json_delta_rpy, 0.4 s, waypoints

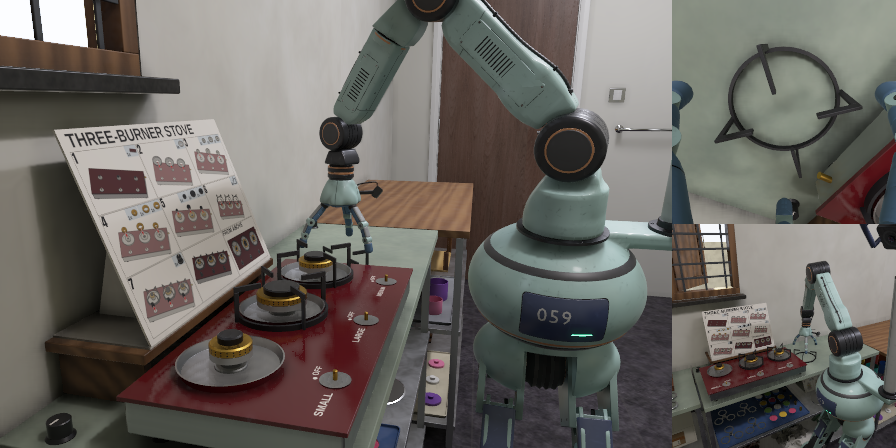R -131 -464 87, 0 -1 -100, 100 -1 0, 142, tips 0 -89 142, 77 45 142, -77 45 142. Base. Camera 1031 -174 408, -94 -24 -23, -25 97 0

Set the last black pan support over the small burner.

{"arm": {"position": {"x": 0.5, "y": -0.5, "z": -49.4}, "rotation": {"roll": 0.0, "pitch": 0.1, "yaw": 0.0}, "thumb": {"thumb_x": 0.0, "thumb_y": 0.1, "thumb_z": 0.0}, "index": {"index_x": 0.1, "index_y": 0.0, "index_z": -0.1}, "middle": {"middle_x": -0.6, "middle_y": 0.4, "middle_z": 0.3}}}
